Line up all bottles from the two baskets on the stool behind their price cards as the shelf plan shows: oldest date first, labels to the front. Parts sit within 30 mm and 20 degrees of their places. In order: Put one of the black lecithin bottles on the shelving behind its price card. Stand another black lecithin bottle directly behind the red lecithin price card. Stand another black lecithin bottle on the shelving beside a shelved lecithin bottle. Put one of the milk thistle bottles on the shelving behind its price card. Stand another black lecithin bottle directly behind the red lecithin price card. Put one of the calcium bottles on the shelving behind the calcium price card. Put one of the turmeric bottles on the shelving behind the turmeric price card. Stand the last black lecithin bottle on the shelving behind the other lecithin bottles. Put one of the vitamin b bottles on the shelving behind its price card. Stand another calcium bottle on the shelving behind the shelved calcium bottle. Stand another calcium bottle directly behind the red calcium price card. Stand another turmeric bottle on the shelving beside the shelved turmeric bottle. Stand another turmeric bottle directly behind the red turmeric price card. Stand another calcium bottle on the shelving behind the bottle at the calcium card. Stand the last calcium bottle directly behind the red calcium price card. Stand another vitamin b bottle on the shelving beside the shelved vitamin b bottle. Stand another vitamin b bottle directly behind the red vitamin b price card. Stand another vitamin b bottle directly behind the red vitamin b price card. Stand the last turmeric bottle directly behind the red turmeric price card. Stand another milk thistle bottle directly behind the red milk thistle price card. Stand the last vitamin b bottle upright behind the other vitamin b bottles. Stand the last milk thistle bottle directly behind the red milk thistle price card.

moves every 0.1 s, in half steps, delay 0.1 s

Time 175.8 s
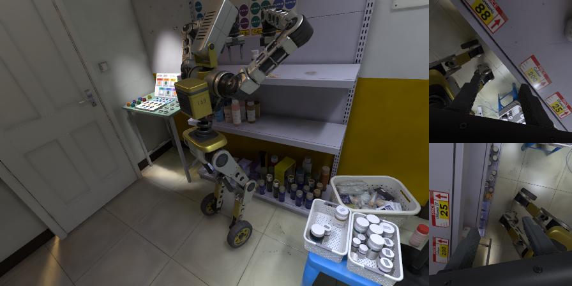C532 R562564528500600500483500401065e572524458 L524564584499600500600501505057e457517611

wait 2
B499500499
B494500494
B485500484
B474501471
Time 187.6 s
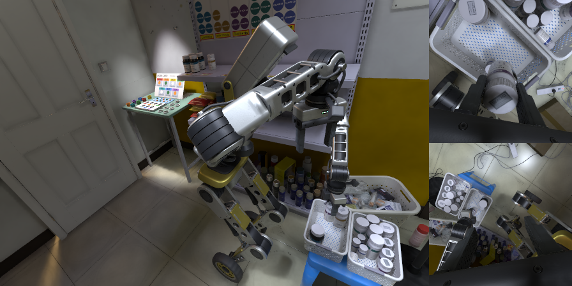C532 R556587366500600500402500482071e494547332 L602699404501600499492499400042e620601462

L493366515
L492368516e504420536
L491368519
L490366520
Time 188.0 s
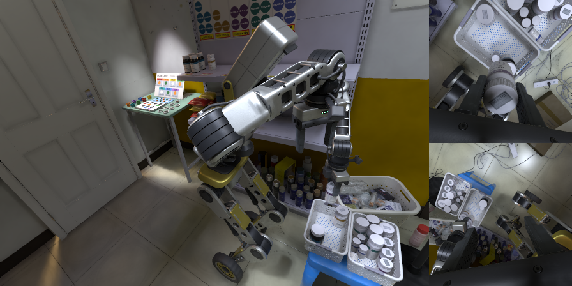C532 R556587366500600500402500482071e494547332 L601671407501600499492499400042e621584472

L490366520
L491368521
L491368521e483438537
L491368521e479438535
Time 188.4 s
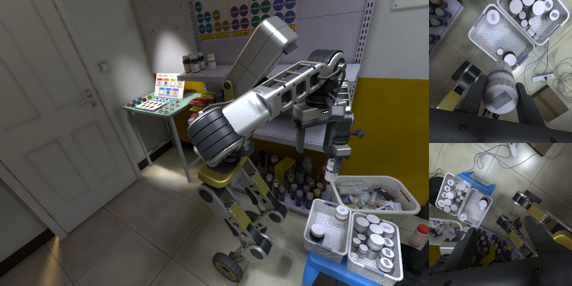C532 R556587366500600500402500482071e494547332 L599643412501600499492499400042e618571481

L490366520
L490366520
L490366520
L491366521
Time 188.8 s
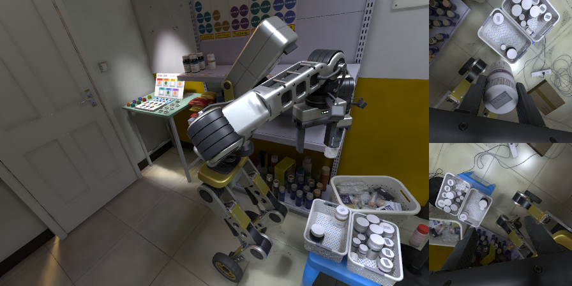C532 R556587366500600500402500482071e494547332 L597614416501600499492499400042e613560487

L490374520503500500500
L490388517
R505518504 L494420512e480468502
R513552511500498500500 L497464507e488482504
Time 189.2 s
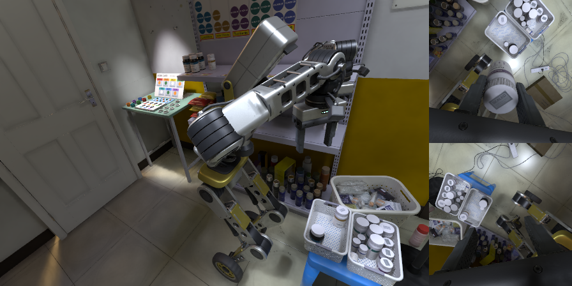C532 R556587366500600500402500482071e494547332 L595589420500600500492500400042e608552489

R521586519
R526608523500498500500
R529616526500496500500
R528620529e552526497
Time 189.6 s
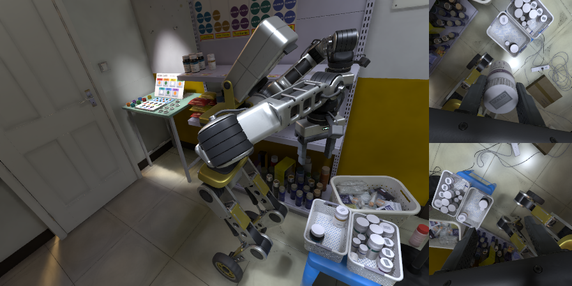C532 R561606370500600500402500480071e502553330 L595587421500600500492500400042e608551489

R530620528502496499500e558528502
R530620528e562534504 L500498500
R530620528499496498500
R530620528499496498500
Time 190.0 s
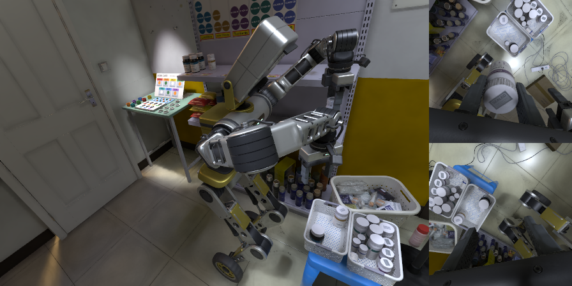C532 R566629375499600500403500478071e512557331 L595587421500600500492500400042e608551489

R530620528
R530620525502498499500e570554521
R530620525502496499500e569560527
R532620526499496498500
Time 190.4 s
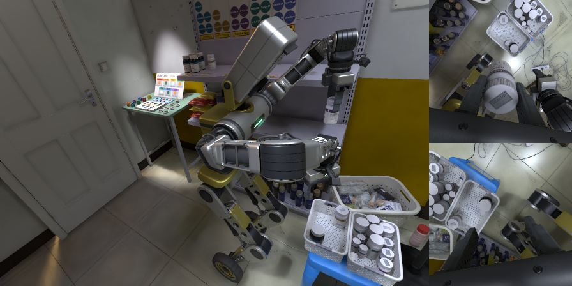C532 R573658382499600500403500475071e531572336 L595587421500600500492500400042e608551489

R532620526499496498500
R532620526
R530620525499498498500e547584540
R533620525499496498500e538596542 Le499506498
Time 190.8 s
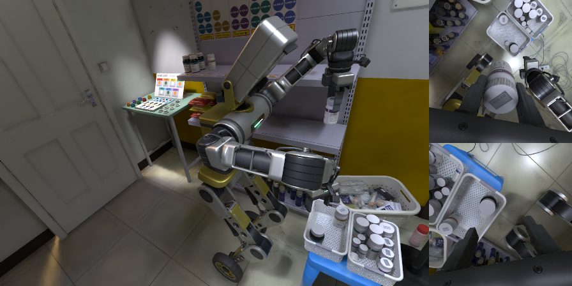C532 R579684389499600500404499472071e543590344 L595587421500600500492500400042e608551489

R533620525e523612538
R532620526500498497500e511620542
R529612523499498498500e502610548
R526598518500498500500e503588552
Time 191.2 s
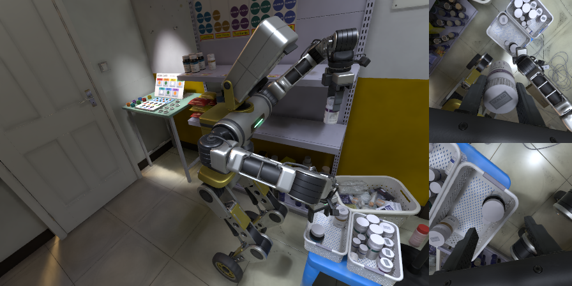C532 R585710395500600500405500470071e546614354 L595587421500600500492500400042e608551489

R518566511499498498500e501556539
R508530504
hold
hold
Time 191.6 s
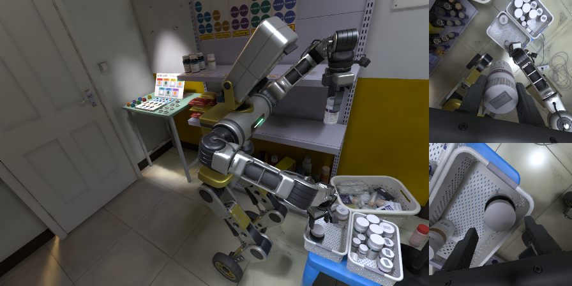C532 R588722397500600500405500469071e546622359 L595587421500600500492500400042e608551489

hold
R503524498e490528507
R503548498e484550519
R499560498501500502500
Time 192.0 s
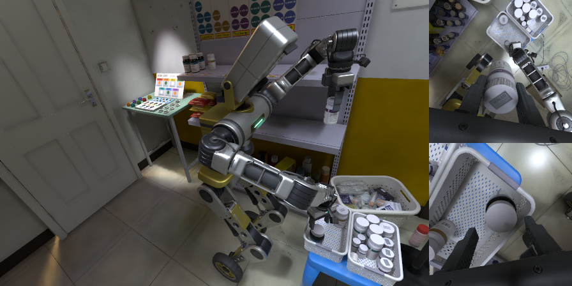C532 R589723397500600500405500469071e546624359 L595587421500600500492500400042e608551489

R500556500
R500546500
R500534500e485532521
R502518499e487522509
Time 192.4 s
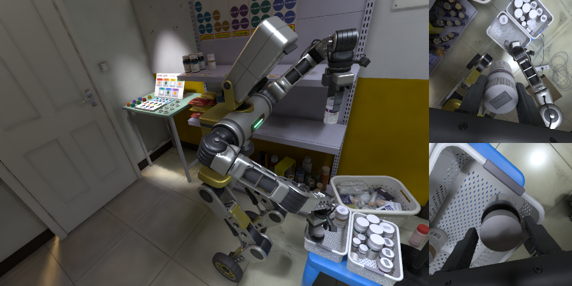C532 R589736397499600500405500469071e542635367 L595587421500600500492500400042e608551489

hold
hold
hold
R500500500500500500460
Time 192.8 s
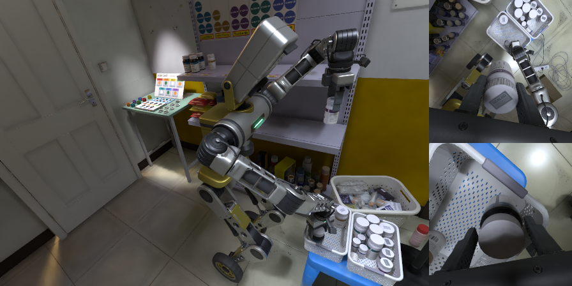C532 R589737397500600500405500469071e541637367 L595587421500600500492500400042e608551489

R500500500500500500460
R500500500500500500460
R500500500500500500490
R500496500500500500490 L500500500500504500500
R500472500500500500490 L500500500500526500500
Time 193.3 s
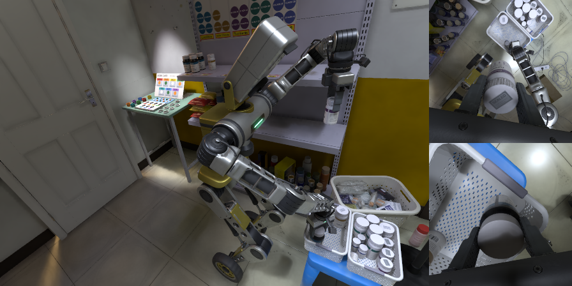C532 R589737397500600500405500469057e541636367 L595587421500600500492500400042e608551489

R500442500 L500500500500548500500
R501408502 L500500500500558500500
R500384500e512424442 L500500500500560500500
R499370498e510414443 L500500500500562500500e506508495
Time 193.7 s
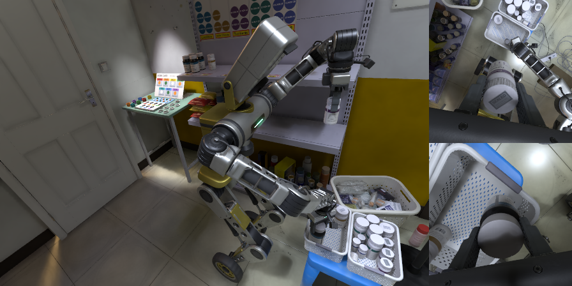C532 R589726397500600500405500469057e543629359 L595587421500600500464500407042e610553488

R496368498e505414449 L500500500500562500500e497496502
R490368493e496416451 L500500500500560500500
R482368486e486418451 L500498500500560500500
R476370480e476420450 L500500500500562500500e502500499
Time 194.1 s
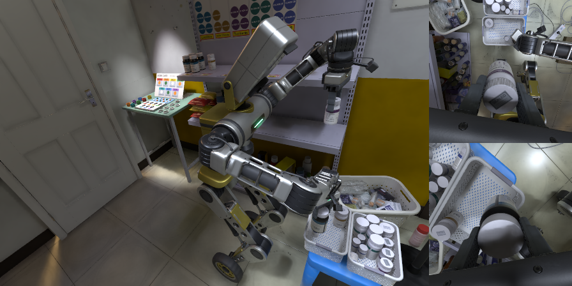C532 R587695395500600500405500469057e543607345 L595587421500600500423500436042e611555487

R472372476e470420452 L500500500500562500500e495494504
R469374471e463422455 L498498501500560500500e496496505
R465374469e458428459 L500498500500556500500
R464376467e448428459 L500500500500536500500
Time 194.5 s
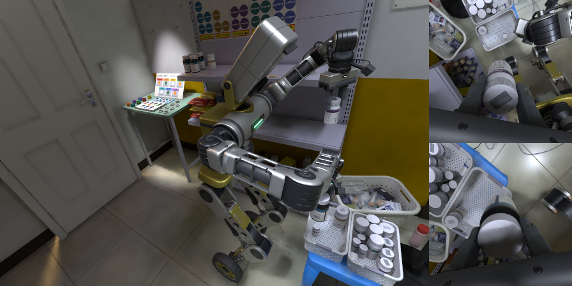C532 R581668390500600500405500469057e535590335 L595587421500600500403500477042e610554488

R463378465500500500500e444430464
R460376465
R460376465
R460378465
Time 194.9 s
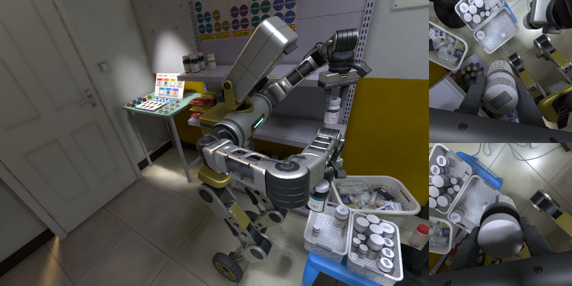C532 R574645383501600500405501469057e526580329 L595587421500600500401500487042e611555488

R460378465
R460376465
R461376464e442450495
R461376464e443450500
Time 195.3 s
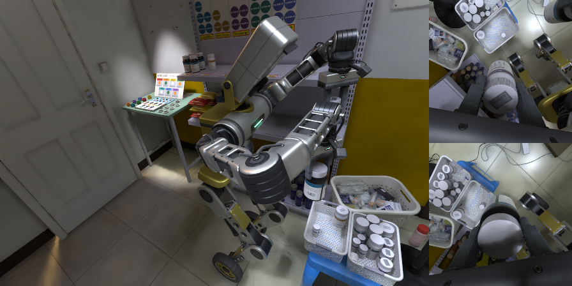C532 R564615374500600500405500469057e510567325 L595587421500600500401500487042e611555488

R460378465
R465390469e454458509
R471408474e458456513
R484444485
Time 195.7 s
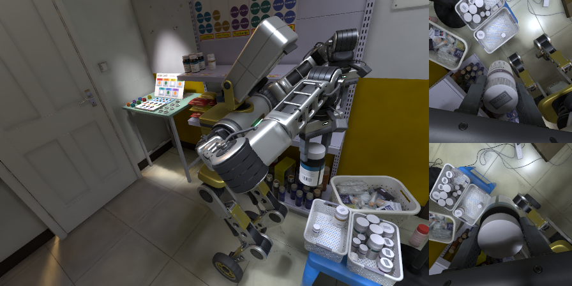C532 R557591367500600500405500469057e500557327 L595587421500600500401500487042e611555488

R494480495
R499498498500500500500
R500500500
R500498500 L500498500
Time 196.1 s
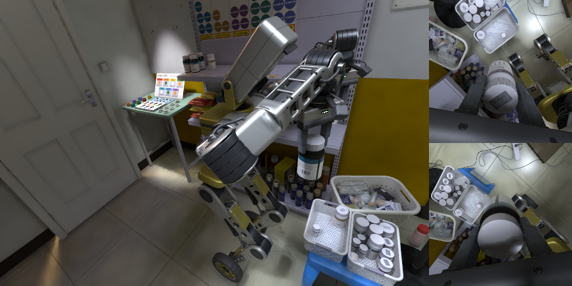C532 R555587366500600500405500469057e499556327 L595587421500600500401500487042e610555488

R500492500e500492500 L500492500e497486502
R500478500e500478500 L500478500e497474502
R500462500e500464500 L498464501e500464500
R500452500e501456502 L500452500e499456498
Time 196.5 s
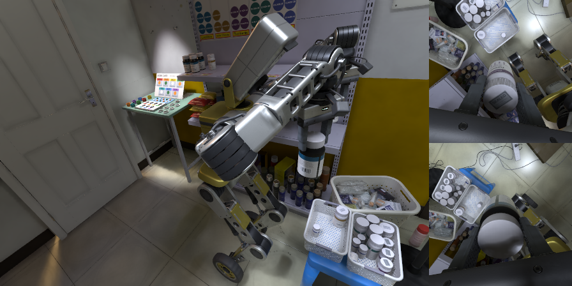C532 R555582366500600500405500469057e499552327 L595582421500600500401500487042e610550488

R501446502e501452504 L500446500e498452497
R500450500e500454503 L500452500e499456498
R500456500e500458500 L500458500e500458500
R500458500e500458500 L500458500e500458500
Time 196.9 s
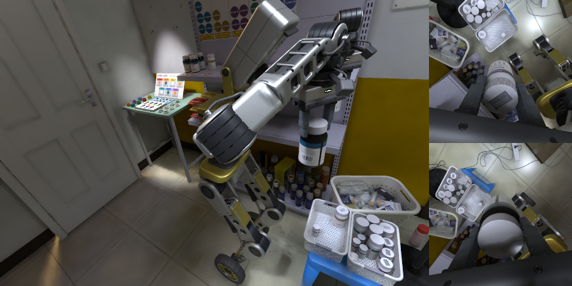C532 R555572366500600500405500469057e499542327 L595572421500600500401500487042e610540487

R500458500e500458500 L500458500e500458500
R500458500e500458500 L498458501e500458500
R500458500e500458500 L500460500e500458500
R500458500e500458500 L500460500e500458500
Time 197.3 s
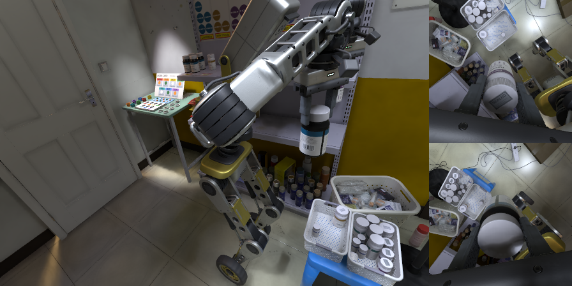C532 R555563366500600500405500469057e499533327 L595563421500600500401500487042e610531488

R500460500e500460500 L500462500e500460500
R500470500e499464498 L500470500e503464500
R500484500e498478497 L500484500e503476500
hold
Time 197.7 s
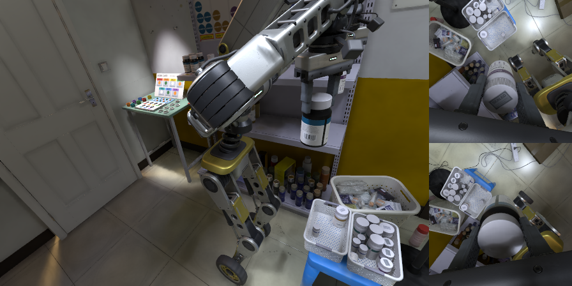C532 R555557366500600500405500469057e499526327 L595557421500600500401500487042e610524488

hold
hold
hold
hold
B497500501
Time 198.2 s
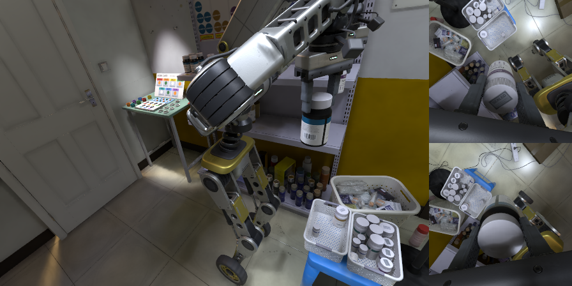C532 R555557365500600500405500469057e499526327 L595557421500600500401500487042e610524488

B491500503
B483500507
B475500510
B467500513
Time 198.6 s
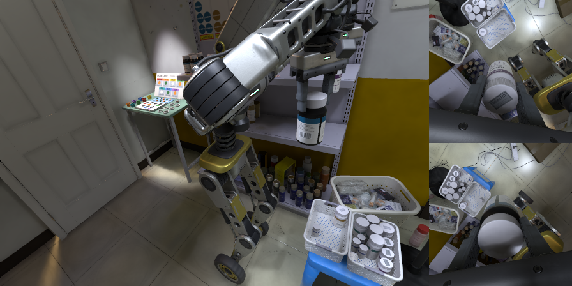C532 R552557370500600500406500467057e496526330 L590557426500600500401500485042e604524493

B460499515
B454499518
B449499520
R499498503 B443499522
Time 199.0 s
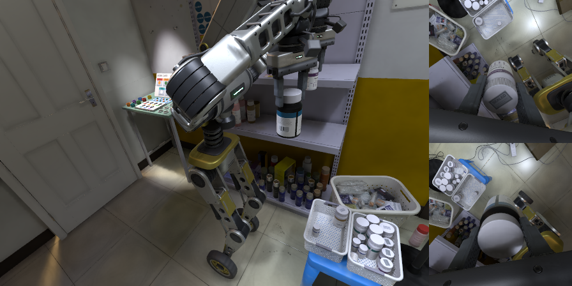C532 R539557383500600500407500462057e486526341 L575557441500600500402500480042e585524509

L499498503 B438499524
B434498526
B432498527
B430498528
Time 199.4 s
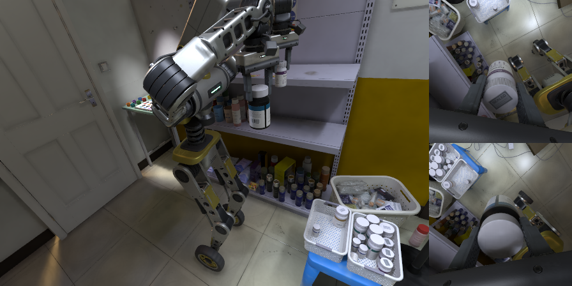C532 R520557401500600500411500455057e470526355 L551557462500600500404500473042e556524530

B428498528
B427498528
B428498528
B430499527
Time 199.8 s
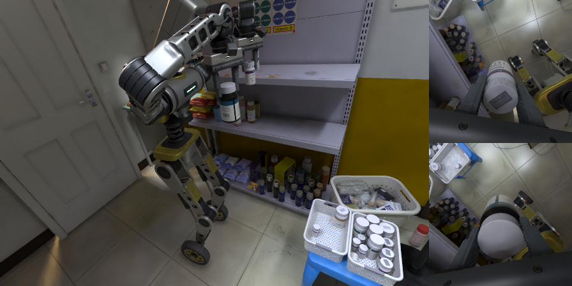C532 R497557419500600500415500448057e451526369 L523557482500600500406500465042e522524551

B433499526
B436498525
B439498524
B444499522
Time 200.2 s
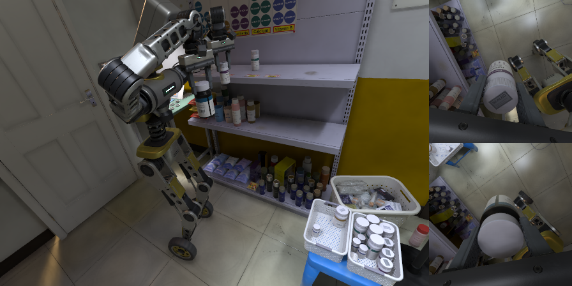C532 R478557432500600500418500442057e438526377 L499557497500600500409500458042e498524563

B450499520
B456499517
R501500498 L501500498 B463500515
B470500512
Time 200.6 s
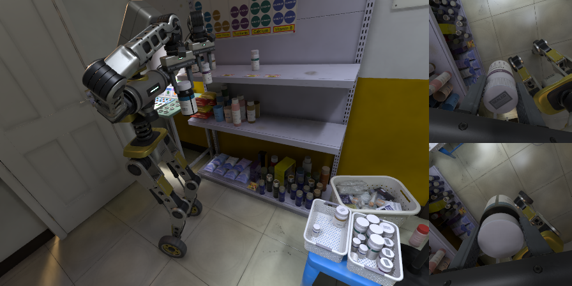C532 R459557443500600500422500437057e421526387 L477556508500600500412500453042e468524577

B478500509
B485500506
hold
B501500504
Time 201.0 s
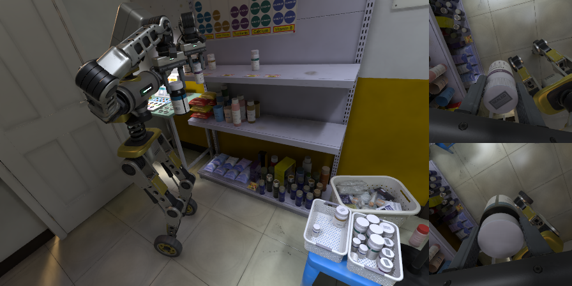C532 R453557446501600500423500436057e416526389 L470556512500600500413500451042e459524580

B509500512
B517500524
B524501535
B531501544
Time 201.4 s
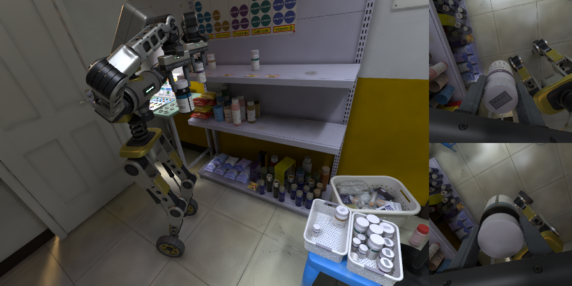C532 R463557449500600500428500431057e429526390 L475556516500600500416500446042e460524583

B537502553
R502498502 L502500502 B542502561
B546503568
B550503573
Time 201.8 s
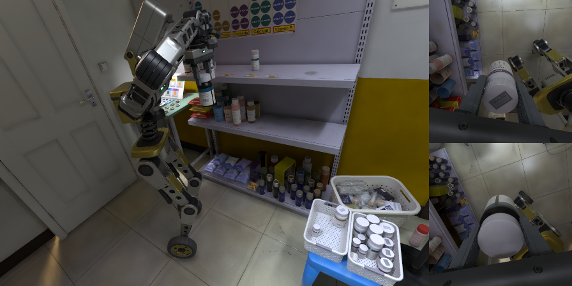C532 R488557462500600500441500419057e465526398 L488556530500600500427500432042e462524594

R500500502 L500500502 B553504577
B555504579
B555504580
B555504580
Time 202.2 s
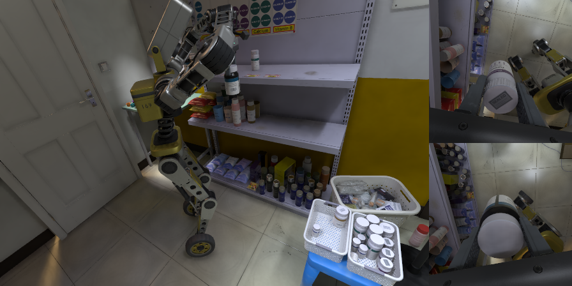C532 R513557483500600500458500409057e498526412 L499557549500600500442500418042e461524604

B553504578
B551504574
B547503569
B543503563
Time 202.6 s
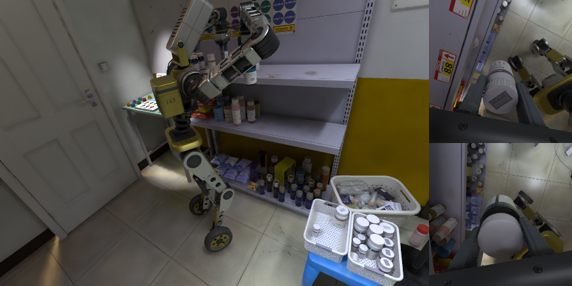C532 R536557511500600500480500402057e538526440 L507557573500600500462500407042e457524618

B538502555
B532501546
B525501537
B518501526
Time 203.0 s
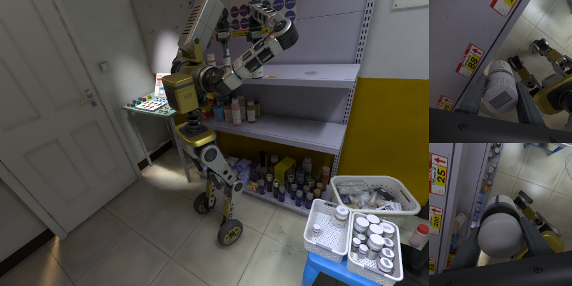C532 R547557533500600500496500400057e562526465 L509557590500600500477500403042e452524627

L498498496 B511500515
R498498496
L501498496
hold
